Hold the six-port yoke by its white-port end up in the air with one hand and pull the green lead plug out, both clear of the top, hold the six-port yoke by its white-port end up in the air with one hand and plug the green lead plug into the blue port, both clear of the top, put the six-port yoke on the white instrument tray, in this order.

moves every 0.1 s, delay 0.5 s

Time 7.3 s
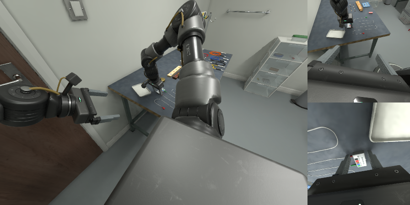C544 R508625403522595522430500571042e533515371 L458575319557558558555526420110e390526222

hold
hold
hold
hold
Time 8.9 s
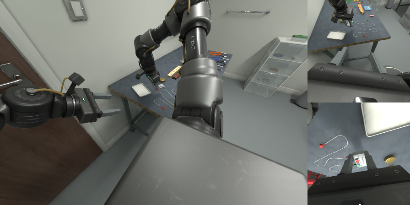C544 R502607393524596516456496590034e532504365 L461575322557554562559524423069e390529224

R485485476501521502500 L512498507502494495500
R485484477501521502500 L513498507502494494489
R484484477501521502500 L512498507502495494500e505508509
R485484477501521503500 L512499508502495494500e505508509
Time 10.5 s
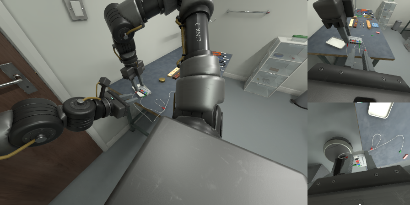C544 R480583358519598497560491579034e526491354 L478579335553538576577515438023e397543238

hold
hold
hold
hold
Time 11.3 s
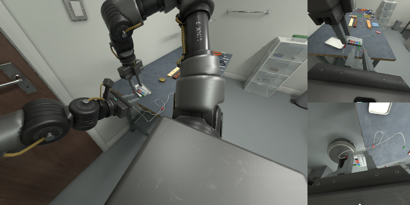C544 R479582357518598497563491577034e525491354 L479581336553538576577515439023e399544239

hold
hold
hold
hold
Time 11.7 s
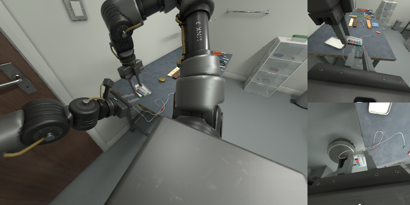C544 R479582357518598497563491577034e525491354 L479581336553538576577515439023e398544239

hold
L503503504
L506507510
L511512515
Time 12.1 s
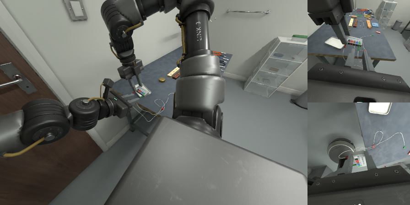C544 R479582357518598497563491577034e525491354 L479581336553538576577515439023e398544239

L513513518
L512511516
L508508512
L504504506
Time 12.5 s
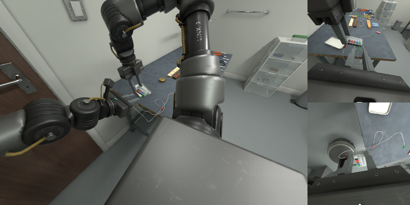C544 R479582357518598497563491577034e525491354 L480582338553538576577515439023e400545241

hold
hold
L500500500500500500477
hold
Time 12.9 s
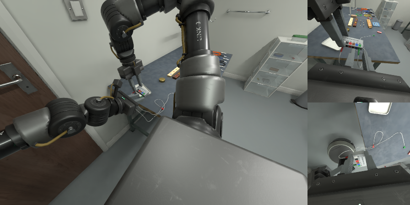C544 R479582357518598497563491577034e525491354 L484586344553538576577515438023e405549245

hold
hold
hold
hold
hold
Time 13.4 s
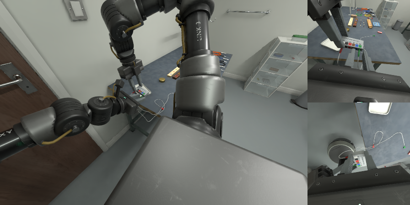C544 R479582357518598497563491577034e525491354 L485587345553538576577515438014e406549246

hold
L499500498
L497500497500501501500
L496500496
R500500501500500500500 L496500495
R501500501 L495501494
L495501494
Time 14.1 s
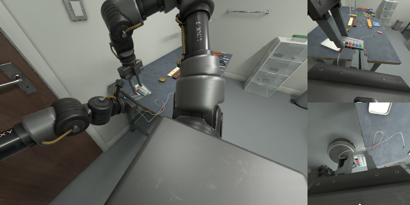C544 R479582357518598497563491577034e525491354 L485587345553538576577515438003e406549246

L497500495
hold
hold
hold
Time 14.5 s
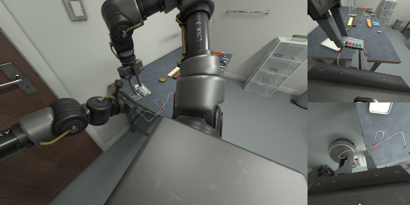C544 R478582357517598495564492576034e526491354 L484587344553538575577516438003e404549245

L497500497500499500500
L494501493
L491501490
L491501491
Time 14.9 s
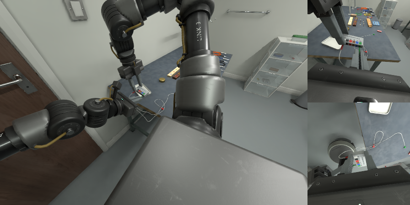C544 R479582357518598496563492577034e526491354 L483587342553539575577515438003e403549244

L491500496
L494499501
L498499507
L502498509
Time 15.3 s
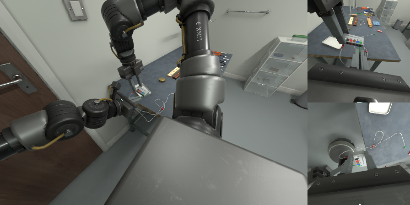C544 R479582357518598496563492577034e526491354 L481587341553539576577515439003e401549242

L505499510
L506499508
L505499506
L504499504
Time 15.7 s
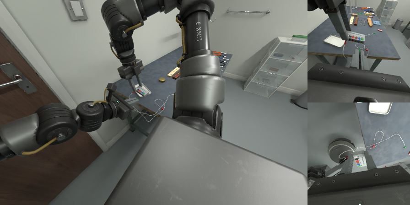C544 R479582357518598496563492577034e526491354 L478587340553539576577515438003e400549241

L502499502
hold
hold
L500500500500499499500
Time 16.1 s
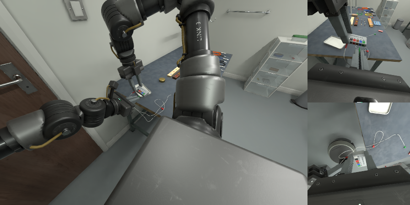C544 R479582357518598496563492577034e526491354 L480587343553539576577515438003e403549244

hold
L501500501
L501499501
L502499502
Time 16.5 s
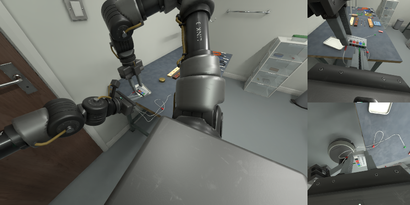C544 R479582357518598496563492577034e526491354 L481586344553539576577515438003e403549244

hold
L502499502
L502499502
hold
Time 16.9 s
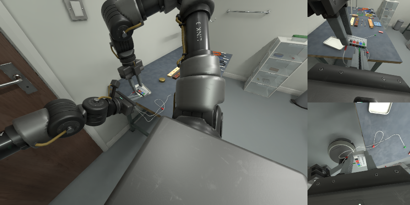C544 R479582357518598496563492577034e526491354 L481587344552538576578515439003e404550245

hold
hold
L502500503
L504499504501499500500
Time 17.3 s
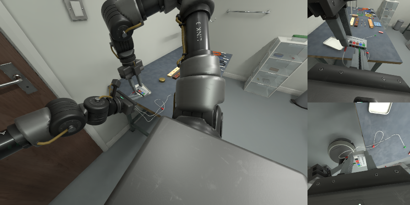C544 R479582357518598496563491577034e526491354 L482586345552538576578515439003e404549245

L505499506
L506499506501499499500
L506499507501499499500
L506499507502498499500
L505499506
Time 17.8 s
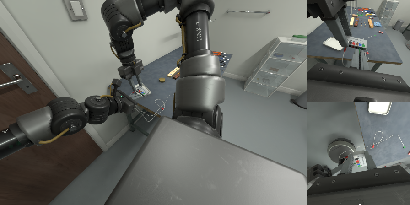C544 R479582358518598497563491577034e525491354 L482586346552538576578515439003e405550246

L505499505501499499500
hold
hold
L501499501500501500500
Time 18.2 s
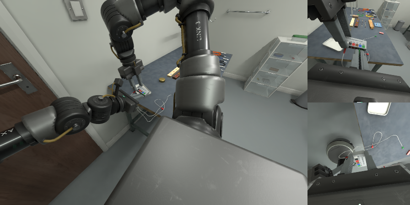C544 R479582358519598498562490578034e525490354 L483586347551538577579515440003e407550247

L498499498
L497499496499502501500e497495497
L496500496499502501500e497494497
L497500497e498495498
L498500498500501500500e498497498
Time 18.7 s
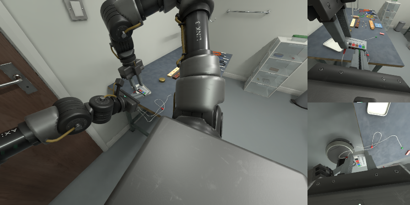C544 R479582358519598498562490578034e525490353 L483586347551538577579515440003e407550247

Le499499499
hold
hold
L499500499500500500521
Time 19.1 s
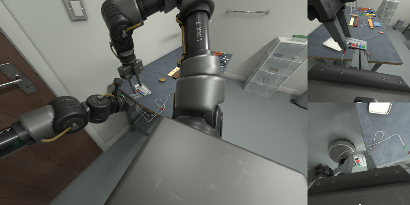C544 R478582357518598496564492577034e526491354 L483586346553539576577515439003e406549246

hold
hold
hold
L499498498
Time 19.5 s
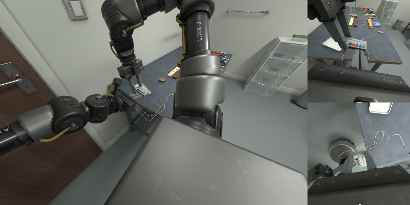C544 R478582357517598495564492577034e526491354 L482586346553539576577515438003e406548246

L496495494
L491490487
L486484478
R500500501500499500500 L481477472
